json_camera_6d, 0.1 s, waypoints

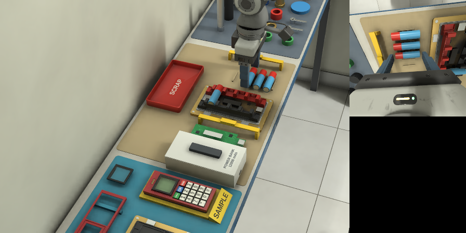R 191 -112 1341, 7 72 69, -40 66 -64, 75. Camera 896, -7 -71 -70
{"arm": {"position": [0.191, -0.112, 1.341], "rotation": [0.913, 0.229, -0.336, -0.400, 0.658, -0.638], "gripper": 0.075}}

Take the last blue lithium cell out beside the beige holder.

{"arm": {"position": [0.166, -0.116, 1.307], "rotation": [0.913, 0.228, -0.338, -0.400, 0.665, -0.631], "gripper": 0.075}}
